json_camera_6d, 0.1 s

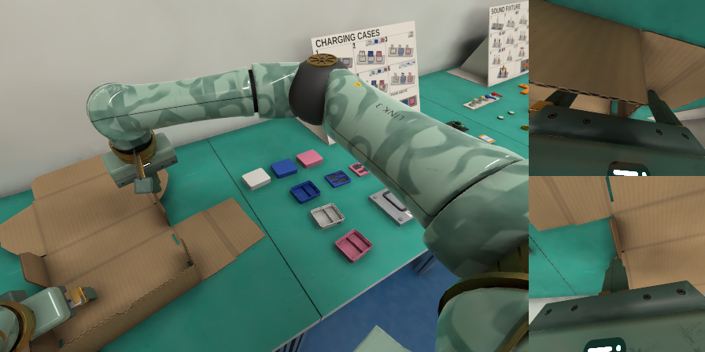R -234 23 534, -12 56 82, -80 44 -41, 0. L -349 232 407, -30 37 88, -79 42 -44, 110. Base. Camera 467, 0 -72 -69
{"right": {"position": [-0.234, 0.023, 0.534], "rotation": [0.590, 0.704, -0.395, -0.799, 0.439, -0.411], "gripper": 0.000}, "left": {"position": [-0.349, 0.232, 0.407], "rotation": [0.533, 0.830, -0.165, -0.793, 0.421, -0.440], "gripper": 0.110}, "base": [0.000, 0.000, 0.000]}

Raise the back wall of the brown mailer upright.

{"right": {"position": [-0.220, 0.029, 0.513], "rotation": [0.587, 0.717, -0.375, -0.799, 0.436, -0.415], "gripper": 0.000}, "left": {"position": [-0.348, 0.240, 0.413], "rotation": [0.528, 0.834, -0.159, -0.792, 0.417, -0.446], "gripper": 0.110}, "base": [0.000, 0.000, 0.000]}
